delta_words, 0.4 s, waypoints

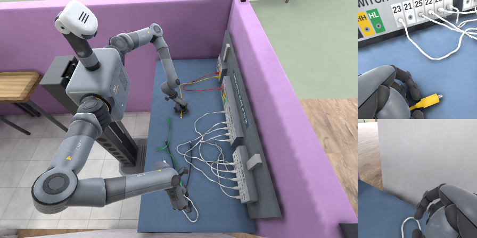R 10 842 86, 40 91 11, 10 8 -99, 6, tips 17 31 108, 25 62 109, 6 44 75, -13 40 66. L -21 986 668, -7 91 -40, -100 -7 2, 8, tips 18 -29 107, 25 -64 109, 6 -44 75, -13 -40 67. Base. Camera 984, -3 85 53, 100 4 0

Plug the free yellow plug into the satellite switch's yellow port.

R right 0 tipaway 0 close 1t500500500i500500500m500499499r500500500 L down 1 close 7t500496501i500507500m500501499r500500500 B500500500
